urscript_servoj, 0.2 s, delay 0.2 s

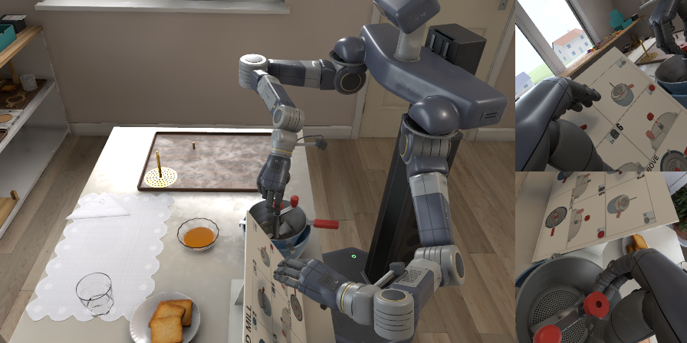R joints 13 91 -91 101 67 -60 42, 423 101 180, 0 0 -100, 62 79 0, 24, tips 14 28 123, 23 67 125, 6 66 125, -10 40 59, -21 40 53. L joints 69 60 -38 60 104 -104 -65, 473 408 221, 15 -48 -87, -51 72 -48, 96, tips 15 12 123, 21 -106 124, 4 -106 125, -13 -107 122, -28 -104 102. Torso joints 516. Base. Camera 771 953 992, -25 -75 -61, -95 31 2
servoj([0.2355, 1.5912, -1.5801, 1.7571, 1.1744, -1.0450, 0.7331]) # right
rq_move(192) # right
set_thumb([0.014, 0.028, 0.123]) # right
set_index([0.023, 0.067, 0.125]) # right
set_middle([0.006, 0.066, 0.125]) # right
set_ring([-0.010, 0.040, 0.059]) # right
set_little([-0.021, 0.040, 0.053]) # right
servoj([1.1985, 1.0547, -0.6624, 1.0518, 1.8214, -1.8104, -1.1300]) # left
rq_move(0) # left
set_thumb([0.015, 0.012, 0.123]) # left
set_index([0.021, -0.106, 0.124]) # left
set_middle([0.004, -0.106, 0.125]) # left
set_ring([-0.013, -0.107, 0.122]) # left
set_little([-0.028, -0.104, 0.102]) # left
set_torso([0.516])
set_base([0.000, 0.000, 0.0000])

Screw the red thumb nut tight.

servoj([-0.0383, 1.6269, -1.6116, 1.7044, 0.9766, -1.5612, 1.6317]) # right
rq_move(231) # right
set_thumb([0.017, 0.045, 0.118]) # right
set_index([0.022, 0.057, 0.122]) # right
set_middle([0.006, 0.057, 0.122]) # right
set_ring([-0.010, 0.041, 0.057]) # right
set_little([-0.021, 0.041, 0.051]) # right
servoj([1.1980, 1.0563, -0.6618, 1.0512, 1.8222, -1.8107, -1.1289]) # left
set_base([0.000, 0.000, -0.0001])
